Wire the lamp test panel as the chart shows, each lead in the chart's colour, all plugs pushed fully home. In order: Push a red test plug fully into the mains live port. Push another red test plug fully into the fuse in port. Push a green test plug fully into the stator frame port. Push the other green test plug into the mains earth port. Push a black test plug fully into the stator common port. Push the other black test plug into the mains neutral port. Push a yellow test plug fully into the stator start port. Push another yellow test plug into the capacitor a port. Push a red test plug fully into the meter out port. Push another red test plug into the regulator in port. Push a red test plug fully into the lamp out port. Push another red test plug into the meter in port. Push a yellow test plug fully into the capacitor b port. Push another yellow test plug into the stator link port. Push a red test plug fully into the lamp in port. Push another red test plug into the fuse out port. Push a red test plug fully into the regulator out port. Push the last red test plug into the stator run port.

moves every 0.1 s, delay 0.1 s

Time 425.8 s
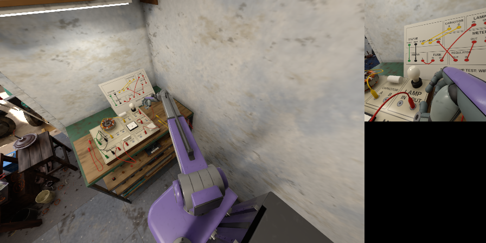C549 R420674444445567451434500575007t518529604i518566605m506536586r491532579l482532570e475639425 E458550

R500492500
R501486502502499500500
R502488509509496499500
R503496516516493499500
R502502520523490498500
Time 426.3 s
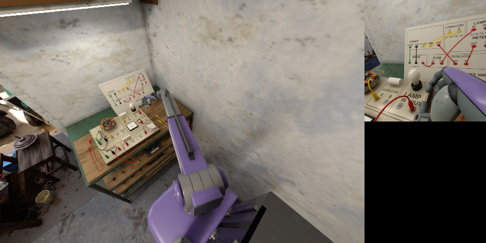C549 R420671445446570453432497573007t518529604i518566605m506536586r491532579l482532570e475636426 E458550

R502505519526488497500
R502506517528488496500
R502506516528488496500
R502505515528487496500
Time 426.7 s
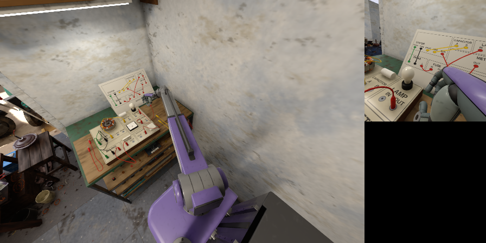C549 R421674454455585472421478557007t518529604i518566605m506536586r491532579l482532570e474635431 E458550

R502505515527487495500
R502505514527488494500
R502505513527488494500
R502505513527487493500
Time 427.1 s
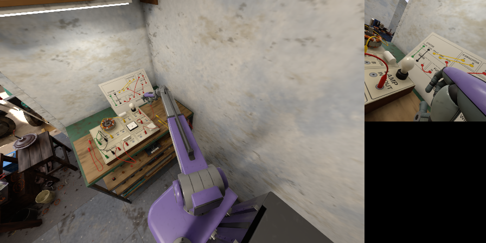C549 R422676461464593499411466531007t518529604i518566605m506536586r491532579l482532570e473636433 E458550

R502505514527487493500
R502505514527487492500
R502505515527487492500
R502506515527488491500
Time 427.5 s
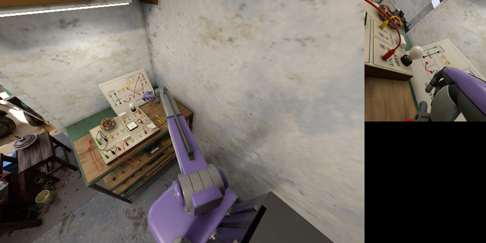C549 R423679468471592528405470502007t518529604i518566605m506536586r491532579l482532570e472637433 E458550

R503507516526488491500
R503509514523489491500
R502512512520490492500
R501514506514493495500
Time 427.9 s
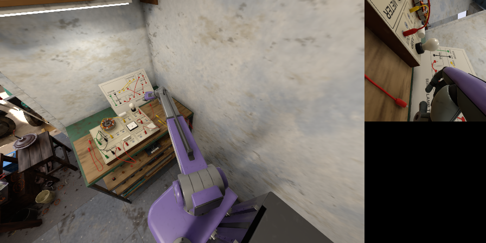C549 R424682476475580554404485477007t518529604i518566605m506536586r491532579l482532570e470639434 E458550

R501513502509496497500
R501507500
R501502499
R501499499500500500500
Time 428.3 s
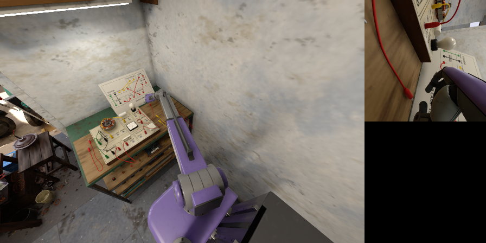C549 R424687478475573564405495469007t518529604i518566605m506536586r491532579l482532570e470644434 E458550

R501499499
hold
R501502498500499500500
R501508497
R502514497500498500500
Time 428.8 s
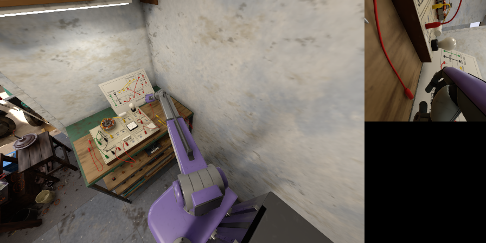C549 R424687478475573564405495468007t518529604i518566605m506536586r491532579l482532570e470645434 E458550

R501517497
R501515498
R500512499
R501509499
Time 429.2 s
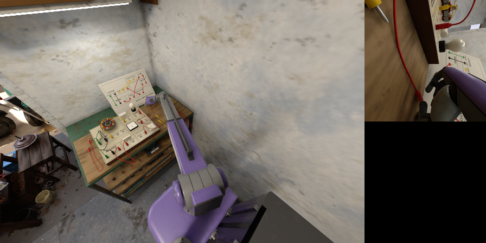C549 R424693477474573563406495467007t518529604i518566605m506536586r491532579l482532570e470650434 E458550

R501507499
R501504499
hold
Rt501501501i500498500
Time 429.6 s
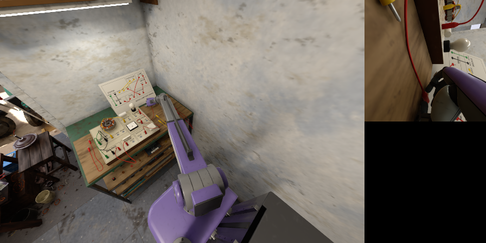C549 R425696477474573563406495467006t516530604i518566605m506536586r491532579l482532570e470653434 E458550

Rt501504500i500495499
Ri501495499
Ri501495499
Rt501503501i501495499
Ri501495499
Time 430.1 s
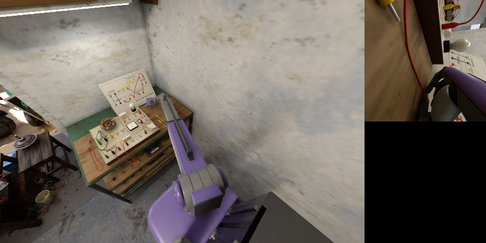C549 R424696477474573563406495467003t516532604i518565605m506536586r491532579l482532570e470653434 E458550

Rt501502500
Rt501502500i501495499
Rt501502500i501495499
Rt501502500
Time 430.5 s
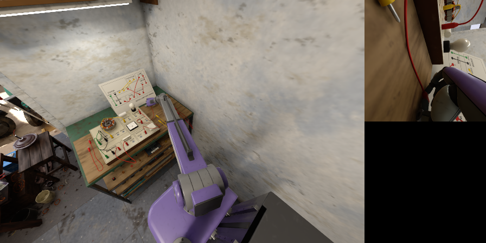C549 R424696477474573563406495467000t516535604i518563605m506536586r491532579l482532570e470653434 E458550

R501502501t501503500i501495498
Ri501495498
Rt501501500i501495498
Rt501503498i501494497m500499499r500499498l501500499
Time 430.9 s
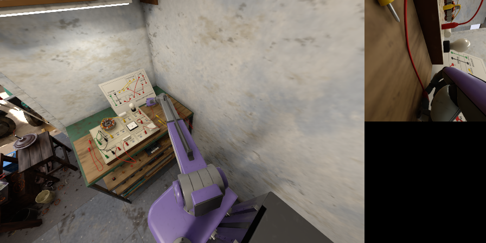C549 R424696477474573563406495467000t517537604i518561605m506536586r491532579l482532570e470653434 E458550

Rt502509494i502489493m500498496r500499496l501499497
Rt503514491i504485490l501499496
Ri503485491m500498496r500499496l502499496
Rm500498496r500499496l502500496
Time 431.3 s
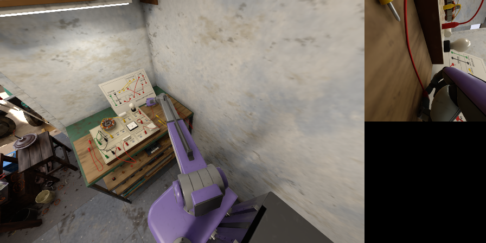C549 R424697477474573563406495467000t517538603i519559603m506535583r491531576l482531567e470653434 E458550

Rm500499496r500499496l501500496
Rm500499496r500499496l501499496
Rm501499496r500499496l500499496
Rm501499496r500499496l500500496
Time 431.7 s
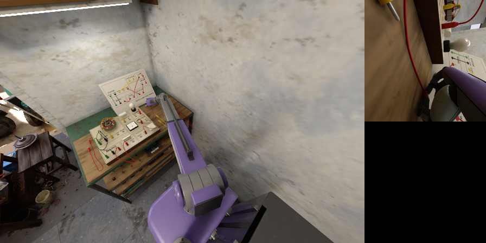C549 R424696477474573563406495467000t517539603i520559603m506533579r492530572l484531562e470653434 E458550

R501499500i502487492m500499496r500499496
R501495500t502512492i502487493m500499496r500499496
R501484500499500500500i502488493m500500496r500500496l500500499
R501468499497501501500t501508495i501492496r500500496l500500499
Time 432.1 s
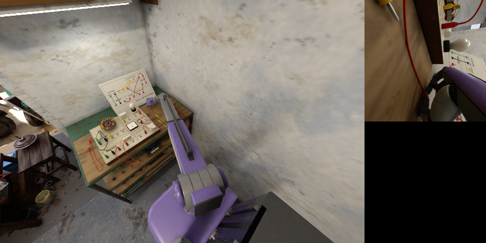C549 R424696477474573563406495467000t518539603i520559603m507532574r492529568l483531558e470652434 E458550

R501452497493503502500t501504497i501496498m500501498
R502438496488506504500m500500498r500500497
R502429495483508505500
R502426494479510506500t501506496i501495497m500500499
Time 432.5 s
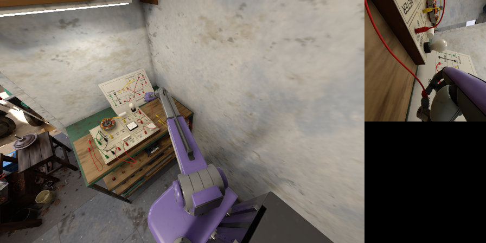C549 R425679476474578557405489472000t518537603i519559604m507532570r492528565l483531556e471637434 E458550

R502426494476511507500t500508496i501493497
R501428493475513507500t500509495i501492496
R501430492474513506500t501510494i502491495
R501432490473513505500t502511493i502490494
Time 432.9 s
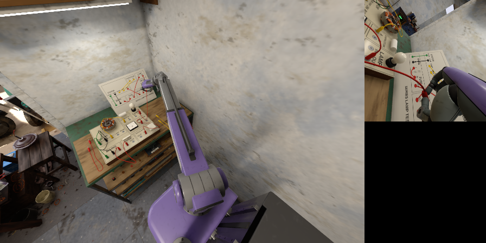C549 R425654473474589537403477489000t517538603i519559604m507532569r492528564l483531556e472611437 E458550

R502434488472514505500t502512493
R503438485473514505500t502513492i502489494
R507463480473514504500
R513504476473514504500t502513492
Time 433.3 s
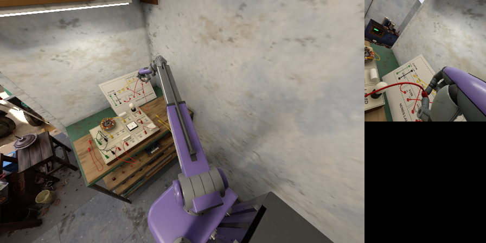C549 R426624467472596504407471521000t517538603i521558604m507532569r492528564l483531556e473588439 E458550

R517540474472514503500
R516556473472514502500
R514559468473514501500t504511493
R513558460474515501500t505512492i494490493
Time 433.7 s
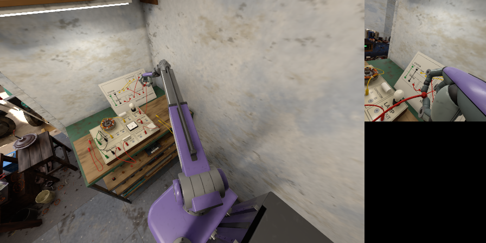C549 R431634456465590474415481549000t515539603i527557604m507532569r492528564l483531556e479598434 E458550

R512553452475514500500i494489493
R510550446476513499500i495488492
R508545446480511499500t505513491i498488492
R506542452484509499500
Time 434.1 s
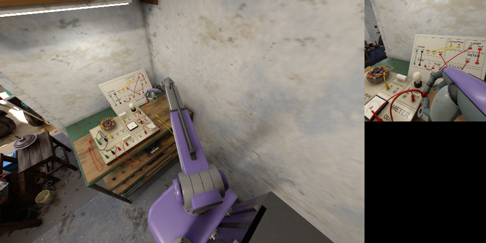C549 R435656437457576452427502568000t517538603i522558604m507532569r492528564l483531556e485619420 E458550

R504538465488506499500i500489493
R502532482493503499500
R501521494497501499500
R501510499t502512492i500491495
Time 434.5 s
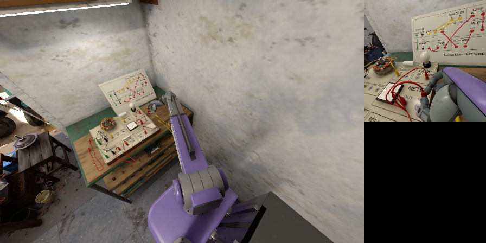C549 R436670423452568444434514574000t519538604i520558604m507532569r492528564l483531556e487633407 E458550

Rt502508495i500495497
Rt501507496i500496498
hold
hold
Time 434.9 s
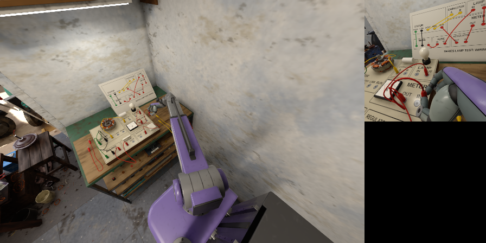C549 R436674422452567443434516574000t519538604i519559604m507532569r492528564l483531556e487635407 E458550

R494501495502500501500
R488503490503500502500
R484505487504501503500
R485506488504500504500
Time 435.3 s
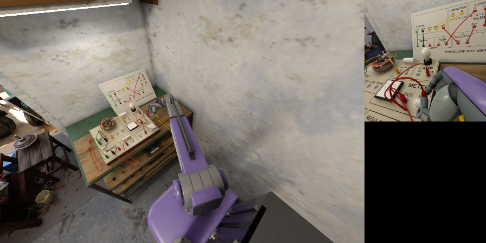C549 R435675421452568444434514574000t519538604i519559604m507532569r492528564l483531556e485636405 E458550

R488507490503500503500
R493508494502500502500
R497507496
R499505499
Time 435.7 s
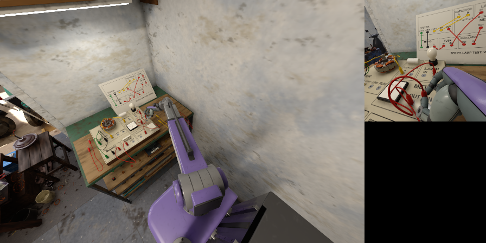C549 R429678417449568447434508575000t519538604i519559604m507532569r492528564l483531556e482639400 E458550

R500503499
R500503500
R501502499
hold
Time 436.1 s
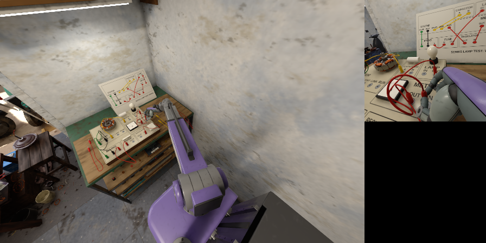C549 R428680417448568448434507575000t519538604i519559604m507532569r492528564l483531556e482641400 E458550

R501501499
hold
R500501500
hold
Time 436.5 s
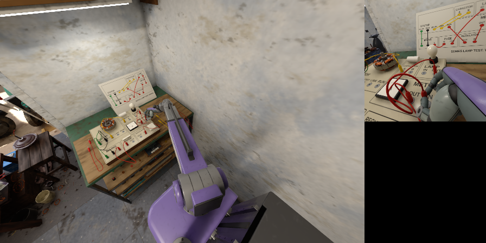C549 R428681417448568448434507575000t519538604i519559604m507532569r492528564l483531556e482642400 E458550

hold
hold
R501500499t500508495i501495498
Ri501494498
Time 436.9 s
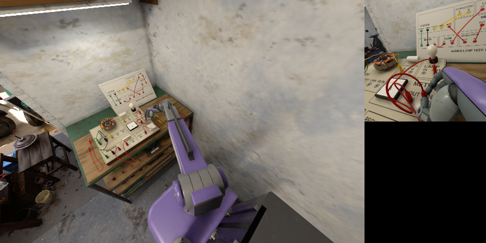C549 R428681417448568448434507575000t519538604i519559604m507532569r492528564l483531556e482642400 E458550

R501501499
R500501500i501494497
R500501500
Rt501510494i501492496
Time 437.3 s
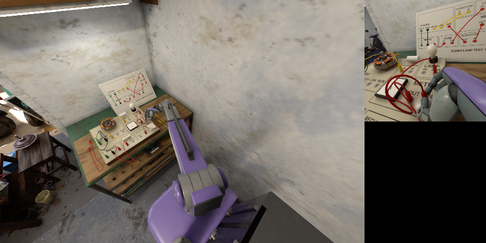C549 R428681417448568448434507575000t518538603i519559604m507532569r492528564l483531556e482642400 E458550

Rt501512493i502491495
R500501500t501513491i502490494
Rt501515490i502488493
R500502500t502516489i503487492
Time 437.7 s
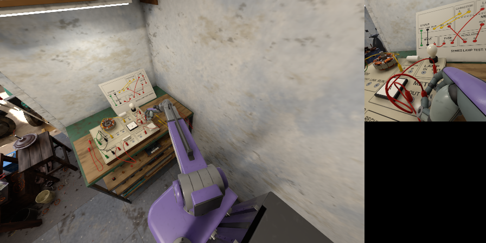C549 R428682417448568448434507575000t518538603i519559604m507532569r492528564l483531556e482643400 E458550

Ri501486491
R500501500t502517489
Rt502517488i503488493
hold
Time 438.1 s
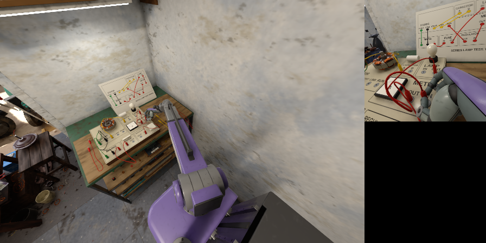C549 R428682417448568448434507575000t519538604i519558603m507532569r492528564l483531556e482643400 E458550

R500502500
hold
hold
R500502499
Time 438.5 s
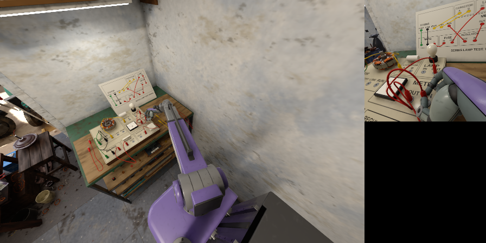C549 R428682417448568448434507575000t519538604i519557603m507532569r492528564l483531556e482643400 E458550

hold
hold
R500501500t501517487
hold
R500501500
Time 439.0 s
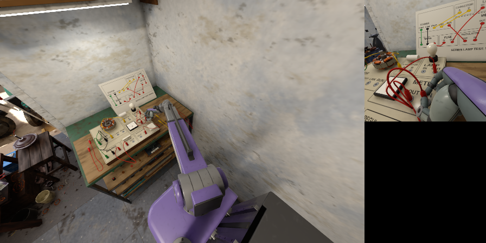C549 R428683417448568448434507575000t519538604i519558603m507532569r492528564l483531556e482644400 E458550

hold
R500501500
hold
R500501499
hold
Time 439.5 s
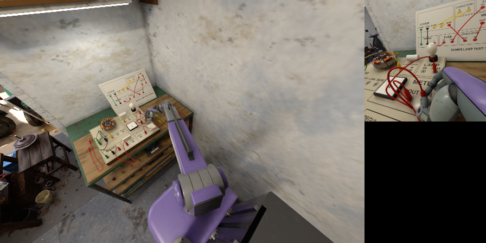C549 R428683417448568448434507575000t519538604i519558603m507532569r492528564l483531556e481644400 E458550

Rt500517486i502488494
hold
R500501500
R500501500
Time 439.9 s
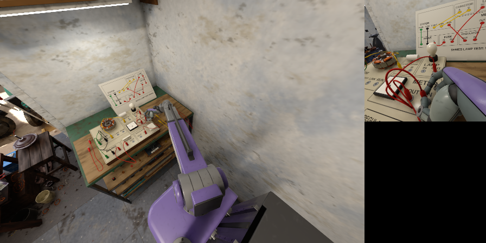C549 R428683417448568448434507575000t519538604i522558604m507532569r492528564l483531556e482644400 E458550

hold
hold
R499500500
R499499500t501513491i499490494
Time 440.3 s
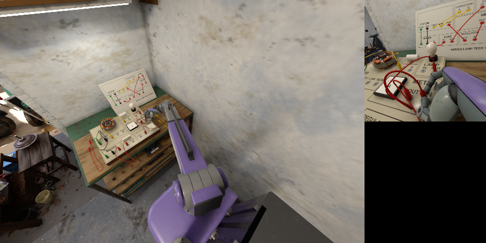C549 R428683417448568448434507575000t519538603i522558604m507532569r492528564l483531556e482644400 E458550

Rt500505497i499497498r500500499
Rt500499500i500501500r500500501
Rr499500500
Rt500499500r500500499
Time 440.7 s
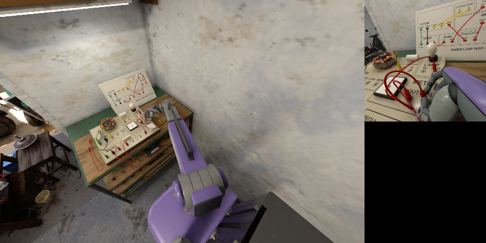C549 R428683417449568448434507575000t518538604i522559605m507532569r492528564l483531556e482644400 E458550

Rt500499500i500501500r500500499
Rt500496501i500503500m500500501r501500500
Rt500493502i500506501m500501506r500500503l500500502
Ri498505501m500502509r499501506l500500508
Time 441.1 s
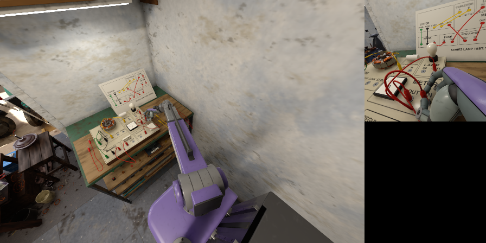C549 R428683417448568448434507575000t518535604i522562605m507532570r492528565l483531557e482644400 E458550

Rt499498499i497502500m499502509r499500506l500500506
Rm499503509r499502508l500501509
Ri498499500m499502507r500502506
Ri499499500m500502506r500502505l500501505
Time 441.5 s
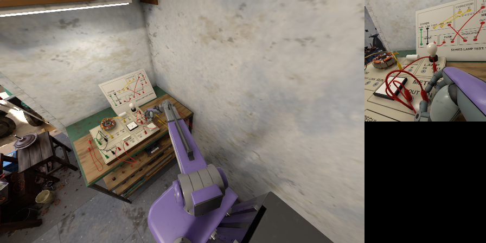C549 R428683417448568448434507575004t518531604i519565605m506535582r491529574l483531565e482644400 E458550

hold
Rl500501502
Rm500500501l500501502
R500497499501500501500l500501502
R499494499502500503500
R498492499503500504500
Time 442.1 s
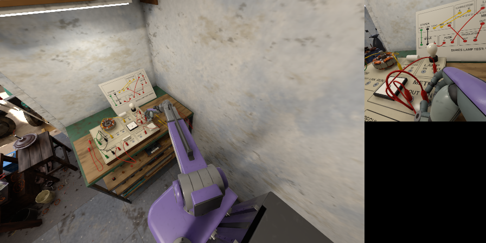C549 R428683417448568448434506575004t517531604i518564605m506536586r492531578l482532570e482644400 E458550

R497491499503500504500l500500501
R498493499502500503500
R499496499501500502500
hold
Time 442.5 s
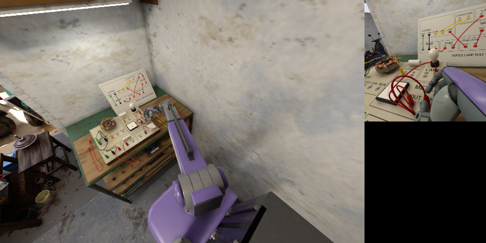C549 R427680417445567451434500575004t517531604i518564605m506536586r492531578l482532570e482643399 E458550

hold
Rt500503500i500496499
Rt500505501i500495499
Ri500495499
Rt500503500i501495499
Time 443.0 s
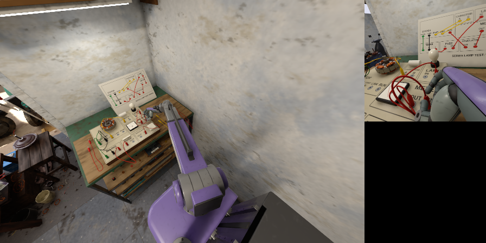C549 R427680417444567451434500575000t517533604i518561605m506536586r492531578l482532570e482643399 E458550

Ri501495499
Rt500498499i500499499
Rt501504497i501495497m500499498r500500498l500500499
Rt501511493i502490493m500498496r500499496l501499496
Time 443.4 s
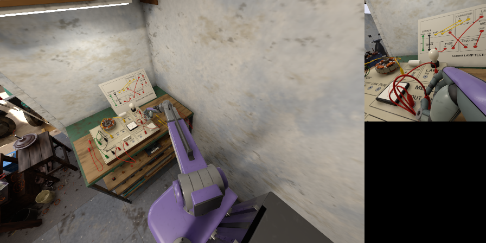C549 R427680417444567451434500575000t517535604i519557604m506536586r492531578l482532570e482643399 E458550

Rt502515491i503487491m500498496
Rm500498496r500499496l502499496
Rt502514493i503487492m500498496r500499496l502500496
Rt501509496i502491495m500499496r500499496l501500496
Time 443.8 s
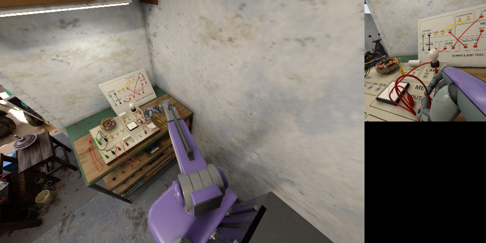C549 R427680417444567451434500575000t518537603i520555602m506534583r492530575l483531566e482643399 E458550

Rt500507497i501493496m500499496r500499496l501499496
Rt500508496i502492495m500499496r500499496l500499496
Rm500499496r500499496
Rm500499496r500499496l500500498
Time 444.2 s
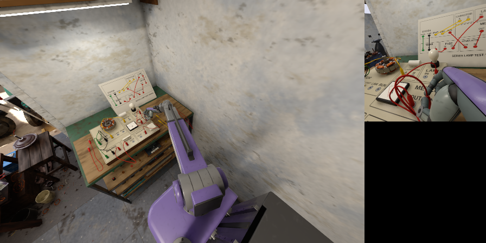C549 R427680417444567451434500575000t518538604i519555603m507532577r492529570l484530560e482643399 E458550

Rm500499496r500500496l500501498
Rr500500497
Rt500505497i501496497m500501502r500500501l500500502
Rt500499500i500503500m500503507r500500505l500501509
Rt499495500i499508501m500502508r499502509l499501509
Rt499494500i498508501m500501505l499501506
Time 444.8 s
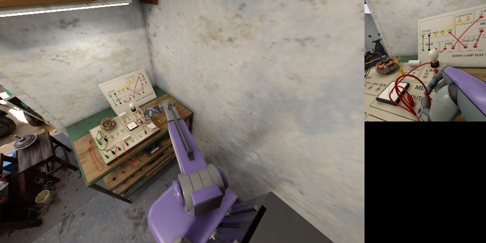C549 R427680417444567451434500575000t518538603i519557603m507533575r492528569l483531560e482643399 E458550

Rt499493502i498507502m500501506r500502505
Rt500497501i499502501r500501503l500501502
Rr500501502l500501505
Rm499501503
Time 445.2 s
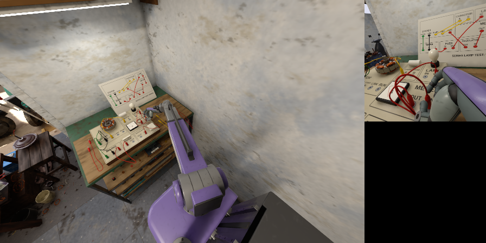C549 R427680417444567451434500575004t517530605i518565605m507534584r491531577l482532567e482643399 E458550

hold
Rm500501502
Rm500502501
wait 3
R501499500
hold
Rt500502499i500498499
R500499500t500505500i501495499
Rt500505500
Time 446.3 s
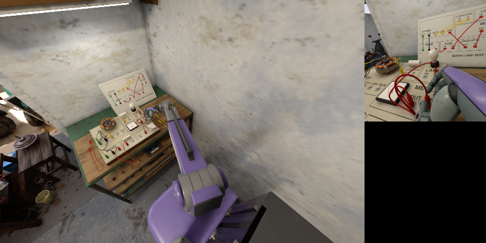C549 R427680417444567451434500575004t517531604i518564605m506537587r491531578l482532570e482643399 E458550

Ri501495499
Ri501495499
Rt500497500i500495499
Rt500498499i500499500
